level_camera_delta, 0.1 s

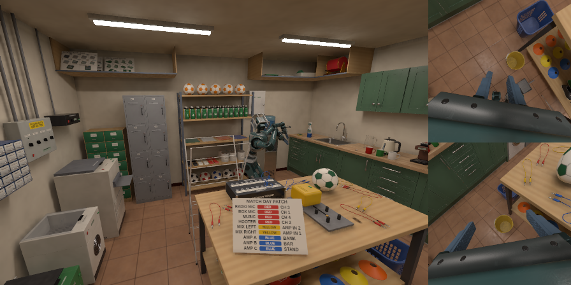R 891 529 2128, 69 70 -21, -30 1 -95, 110. L 1045 547 2500, 38 90 -21, -48 0 -88, 32. Base. Camera 862, 0 23 97, 100 1 0

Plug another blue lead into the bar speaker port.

R499502495503505500460 L500500500 B500500500
